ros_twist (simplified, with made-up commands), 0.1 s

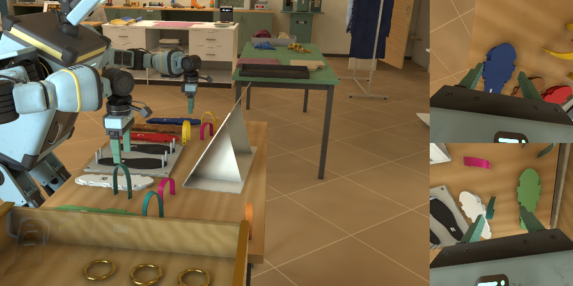R 400 -346 163, 1 1 -100, 0 -100 -1, 76. L 462 442 75, -1 0 -100, 10 -100 0, 76. Base. Camera 795 -1459 636, -11 93 -35, 99 12 2

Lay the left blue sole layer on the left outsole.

right_twist: {linear: {x: 0.000, y: 0.000, z: 0.000}, angular: {x: 0.00, y: 0.00, z: 0.00}}
right_gripper: {position: 0.076}
left_twist: {linear: {x: 0.000, y: 0.000, z: 0.000}, angular: {x: 0.00, y: 0.00, z: 0.00}}
left_gripper: {position: 0.076}
cmd_vel: {linear: {x: -0.163, y: 0.000}, angular: {z: 0.00}}
